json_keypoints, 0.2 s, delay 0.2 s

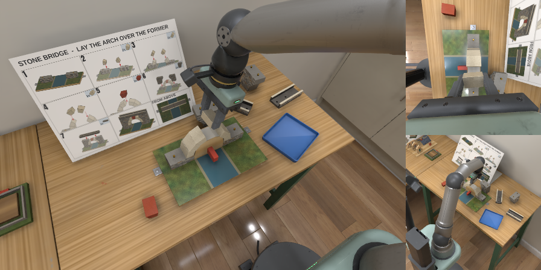R 542 187 162, 2 18 -98, 100 9 3, 43. Camera 247 386 598, 48 -29 -82, -48 -88 3
{"arm": {"points": [539.6, 165.7, 280.0, 510.6, 183.9, 160.8, 573.1, 189.6, 163.0]}}

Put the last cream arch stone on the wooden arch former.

{"arm": {"points": [544.1, 137.9, 237.6, 517.7, 166.0, 120.9, 570.5, 166.6, 121.0]}}
